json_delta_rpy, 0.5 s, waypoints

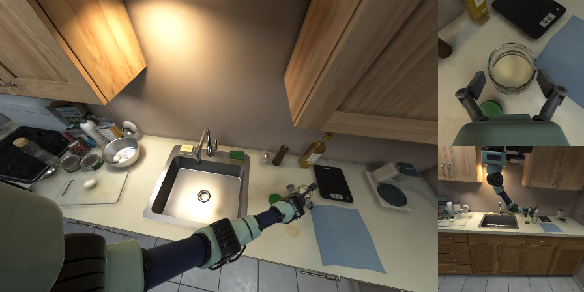R 558 400 83, 52 53 -67, 71 -70 0, 96. Base. Camera 188 74 825, -10 60 -79, 99 16 0

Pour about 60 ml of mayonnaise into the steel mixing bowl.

{"arm": {"position": {"x": 10.5, "y": 10.3, "z": -13.5}, "rotation": {"roll": -0.1, "pitch": 0.1, "yaw": 0.0}}, "base": {"forward": -0.2, "left": -0.1, "turn_left": 0.0}}
